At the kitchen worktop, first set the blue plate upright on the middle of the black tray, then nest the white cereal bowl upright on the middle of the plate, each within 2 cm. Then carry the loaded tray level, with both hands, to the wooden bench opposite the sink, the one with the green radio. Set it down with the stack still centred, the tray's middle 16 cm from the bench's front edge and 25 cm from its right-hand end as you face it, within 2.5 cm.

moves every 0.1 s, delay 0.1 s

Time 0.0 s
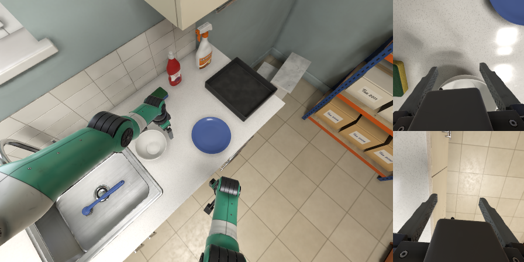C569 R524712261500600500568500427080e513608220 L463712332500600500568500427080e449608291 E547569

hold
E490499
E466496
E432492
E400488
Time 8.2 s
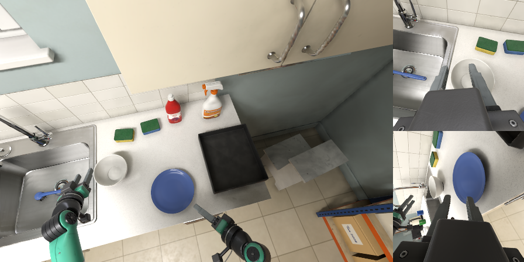C563 R501693266434555552543584466030e552633180 L392682297472564572589488545039e441630202 E500563

hold
R500504500e500504500 L500504500e500504500
R500512500e500512500 L500512500e500512500
R500521500e500520501 L500521500e500520500
R500528500e500525502 L500529500e500524501
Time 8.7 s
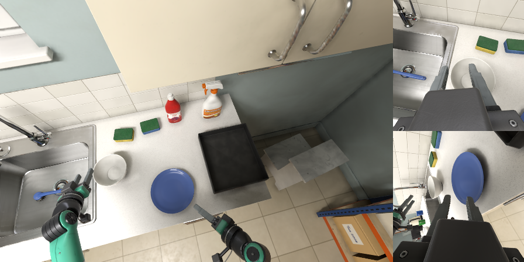C563 R501693266434555552543584466030e552632180 L392682297472564572589488545039e441629202 E500563

R500530500e500526503 L500531500e499525501
R500529500e500525502 L500529500e500525501
R500526500e500525501 L500525500e500525500
R500525500e500525500 L500525500e500525500
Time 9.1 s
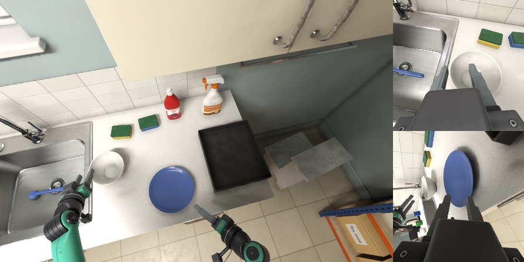C563 R501694266434554552543584466030e551632181 L392684297472564572589488545039e440629202 E500563

R500524500e500525500 L500524500e500525500
R500523500e500525499 L500523500e500525500
R500518500e500525497 L500518500e501525499
R500511500e500517497 L500511500e501518499
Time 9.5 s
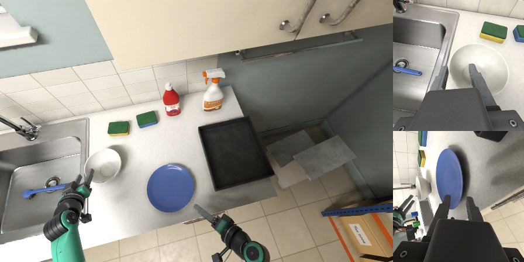C563 R501694266434554552543584466030e551632181 L392683297472564572589488545039e440629202 E500563

hold
hold
hold
hold
R496500504500499500500 L495500500500499500500
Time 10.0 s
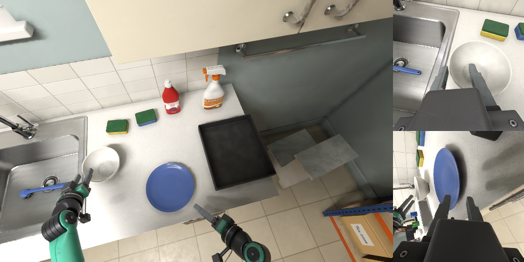C563 R501692266434555552543584466030e552633180 L392682297472564572589488545039e441630202 E500563

R492501508500498500500 L490501500500498500500
R485506514500497500500 L486506503500497500500
R481512517500497500500 L485513505500497500500
R480515517 L488518508
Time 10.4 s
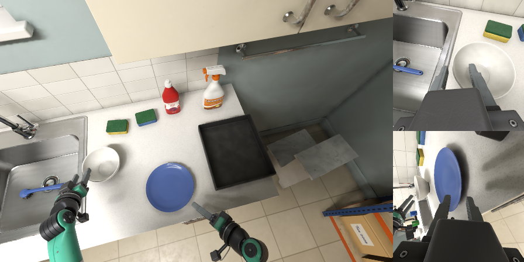C563 R499693268433555551543584467030e551633183 L390682297471564571588488547039e439630203 E500563

R482516515 L492519509
R485512512 L495520509
R486508510 L497520509
R488504508 L497517508
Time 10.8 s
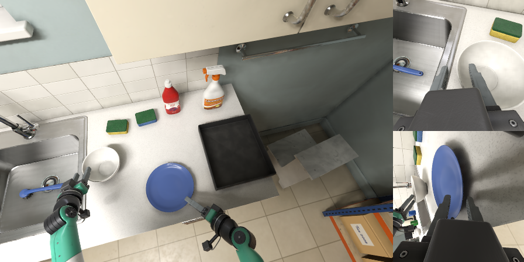C563 R492698274432554550544584468030e548632194 L386689300470564571587488548039e436628208 E500563

R490502507 L498513506
L499508503
hold
R499500500500500500497
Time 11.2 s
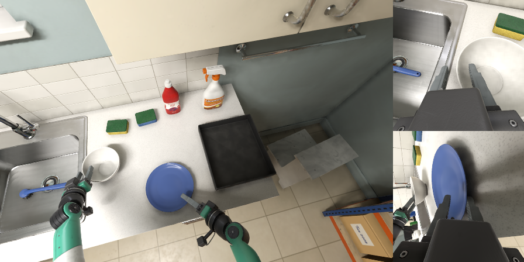C563 R488699277432555550544584468030e547632198 L385694303470564571587488548039e433625214 E500563

R499500500500500500470 L500500500500500500461
hold
hold
hold
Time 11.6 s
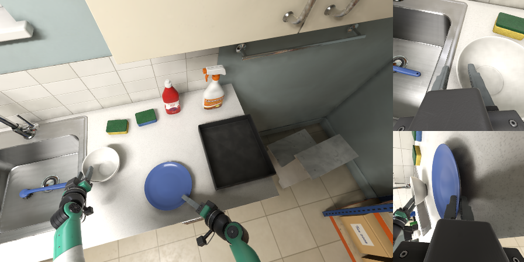C563 R488699277432555550544584468004e546632198 L385694303470564571587488548028e433625214 E500563

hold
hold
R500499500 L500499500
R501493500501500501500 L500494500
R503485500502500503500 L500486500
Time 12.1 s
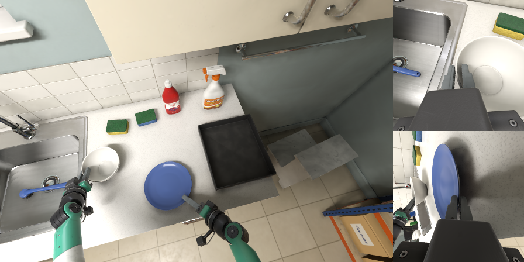C563 R488699277432555550544584468004e546632198 L385694303470564571587488548012e433625214 E500563

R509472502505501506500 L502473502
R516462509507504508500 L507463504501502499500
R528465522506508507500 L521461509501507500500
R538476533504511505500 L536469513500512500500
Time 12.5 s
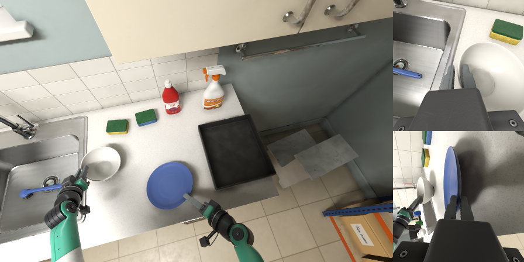C563 R491691278431549553539587471007e549632193 L386686303470564571587488548014e435627210 E500563

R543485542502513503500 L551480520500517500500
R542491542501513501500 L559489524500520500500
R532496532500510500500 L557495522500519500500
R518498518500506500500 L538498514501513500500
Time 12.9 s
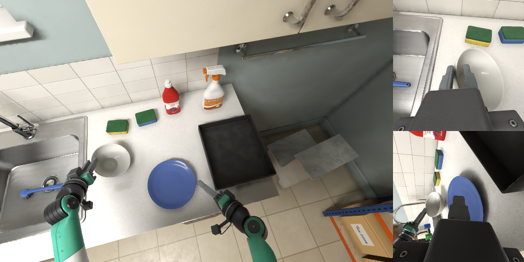C563 R505684291437544564531590469000e550632196 L401678309483564575594488531018e439628209 E500563

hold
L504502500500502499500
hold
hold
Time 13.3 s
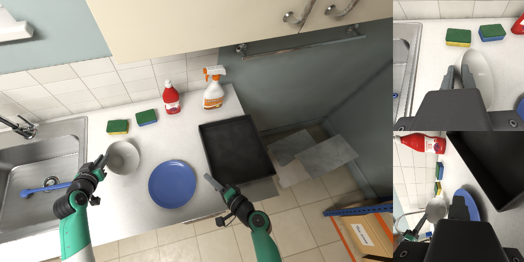C563 R509684295440544567529590467000e550632198 L411677313491563577597489520010e440628210 E500563

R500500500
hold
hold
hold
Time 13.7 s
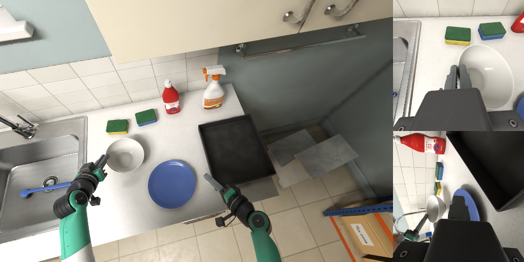C563 R509684295440544567529590467000e550632198 L411677313492564576597488520004e440628210 E500563

R498500496500499499510 L500505500500500500500
R495500491499497499511 L499510500
R490501480498494498500 L497513500
R485501471497492497523 L492513500
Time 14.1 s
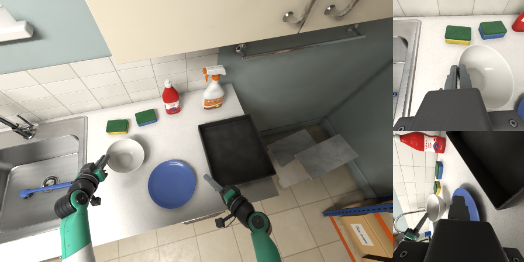C563 R509684294440545566530590467000e550632197 L411679313492564576597489520004e440628211 E500563

R480503461496489495500 L489513500
R478505456495488494505 L488513499
R482512461495489495500 L488514500
R487519470496492497500 L488514500
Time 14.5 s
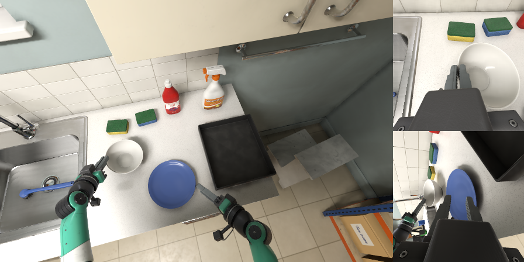C563 R503685281435551556539586467028e550633190 L408684313492564577597488520004e438626213 E500563

R493521484498495499500 L489514500
R497517493 L491512500
R499509499 L495508500
R500504500 L497504500500500501536
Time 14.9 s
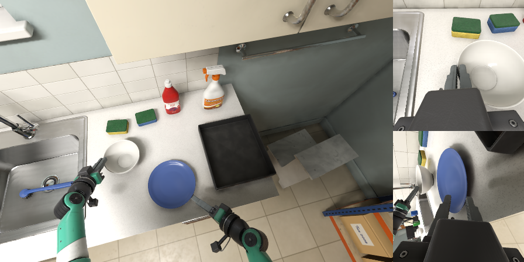C563 R499691273432554550544584468028e550633188 L404688313493564577597488520004e434625216 E500563

hold
hold
hold
hold
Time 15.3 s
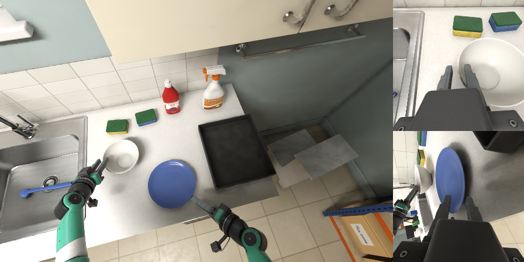C563 R499692273432554550544584468028e550633189 L403689313492564577597488520030e434624216 E500563

hold
hold
hold
R497504502 L500502501
R493509505 L500503502
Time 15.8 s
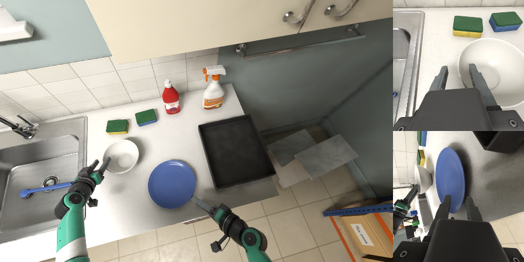C563 R499692273432554550544584468028e550633188 L403689313492564577597488520040e434624216 E500563

R488515509 L501506505
R485517511500500499500 L501508507
R484514512 L501509508
R485509511 L500509507
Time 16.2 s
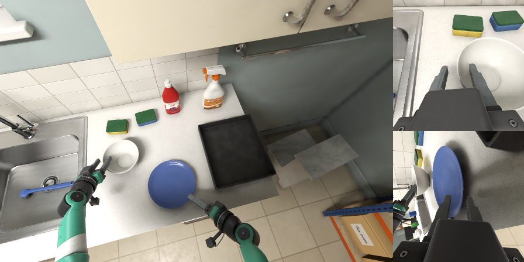C563 R495698276432555550544584468028e549632194 L403692315492564577597488520040e433623219 E500563

R487504509 L500507506
R490502507 L500505504
R493501505 L500503502
hold
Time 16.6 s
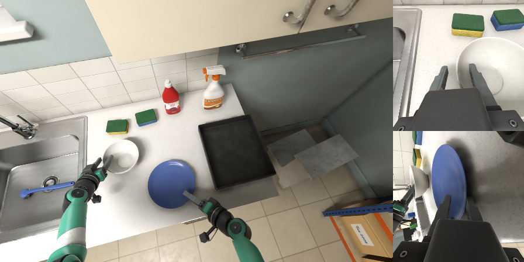C563 R490699280433555550544584468028e547631200 L403694316492564577597488520040e431619224 E500563

hold
hold
R500499500500500500472 L500500500500500499460
hold
hold
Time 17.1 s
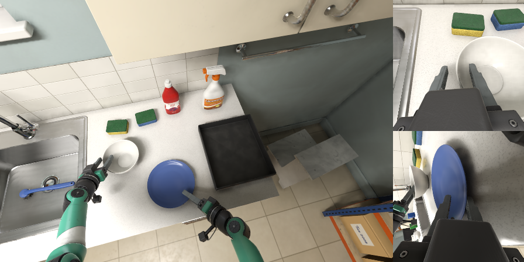C563 R490699280433555550544583467023e546631201 L403694316492564577597488520034e430618225 E500563

R500500500
hold
hold
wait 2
R500498500501499501500 L500497500
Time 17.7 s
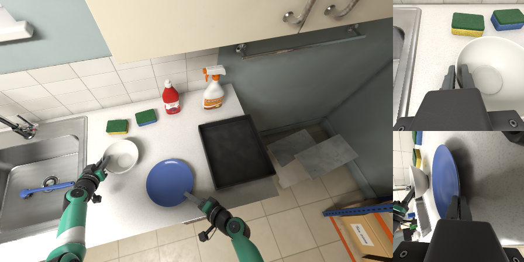C563 R490699280433555550544584467003e546631201 L403694316492564577597488520011e430618225 E500563

R501495499 L500494500
R501489499502500503500 L500487501
R502484499503500504500 L500481501
R502479499504500506500 L500476500
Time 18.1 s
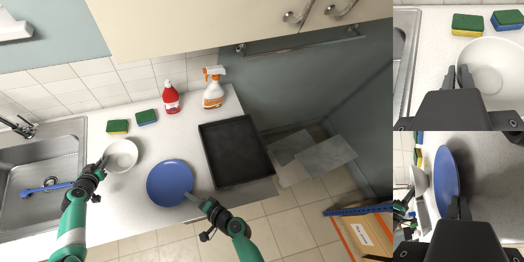C563 R490698280432554549544584468003e547631200 L403693317492564576597488520011e431620224 E500563

R503476498504500506500 L500474500
R503476498504500506500 L500474500
R502478498504500505500 L499476500
R502483499504500504500 L500481500
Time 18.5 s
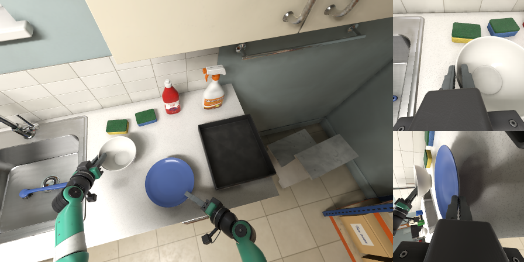C563 R491691279429548551539588471003e548632195 L403684316492564576597488520011e434623218 E500563

R501488500503500503500 L500486501
hold
R500497500501500502500 L500497501500500500500
hold
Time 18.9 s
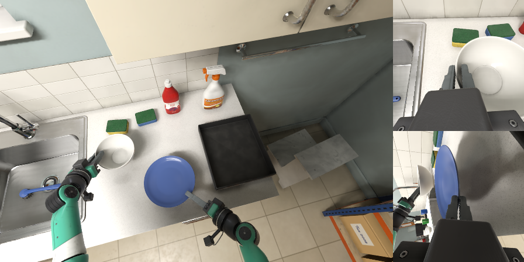C563 R492686279428545553536589474003e549633193 L403679316492564576597488520011e435624216 E500563

R500499500501500502500
hold
hold
hold
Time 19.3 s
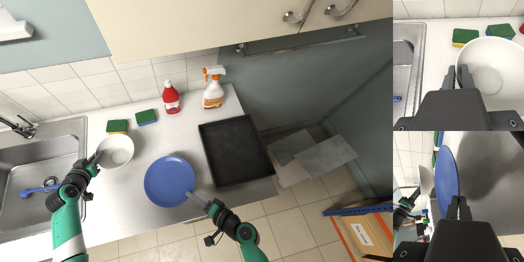C563 R492686278427544553535590474003e549633193 L403679316492564576597489520011e435624217 E500563

hold
L500499500501500498500
R499497501
hold
hold
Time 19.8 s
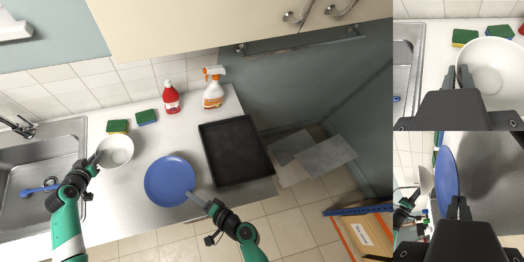C563 R492686279427544553535590474003e549632193 L403679316493564577597487520011e435624216 E500563

hold
R503498503501501502500 L503498501
R507497507501503501500 L506497501500501500500
R514496514501505501500 L513497501500502500500
R521496520501507501500 L518496500500503500500
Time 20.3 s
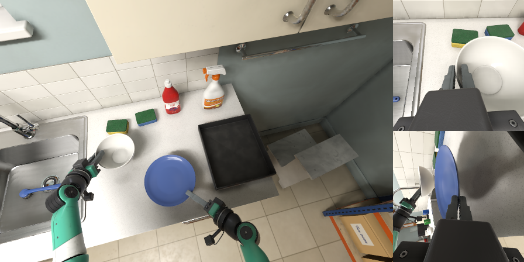C563 R493686280428543554535590474003e549632193 L404678317493564577597488520011e435624216 E500563

R528495527501509502500 L525495500500504499500
R532494530501511501500 L529495500500505499500
R531494530501511501500 L528495500501505499500
R528495526500510501500 L525496500501505499500
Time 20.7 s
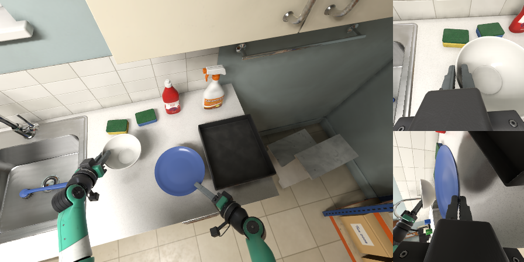C563 R502685288433543561531590471003e550632196 L412677316496564576598488515011e438626214 E500563

R521496519500508501500 L517496500
R514496514501505501500 L512497501
R507497507 L506498501500501500500
R503498503501501501500
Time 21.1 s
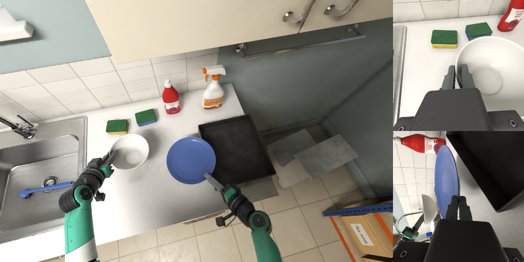C563 R510684296440543567528590467003e550632199 L419676316499564577599488511011e440627213 E500563

R500498501
hold
L500499500
hold
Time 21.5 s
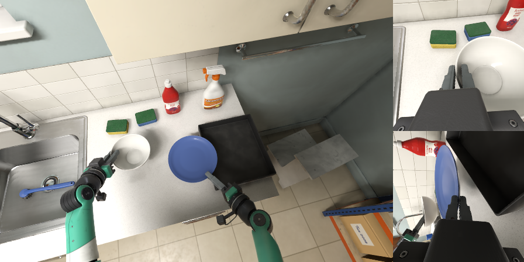C563 R511684297441543568528590467003e550632199 L420676317499564577599489510011e441627213 E500563

B501494502
B502484507
B504472512
B506461517
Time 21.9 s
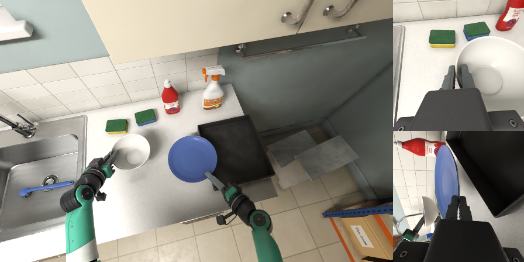C563 R511684297441543568528590467003e549632199 L420676316499564577599489510011e439627213 E500563

B507452521
B509444524
B510438526
B510434528
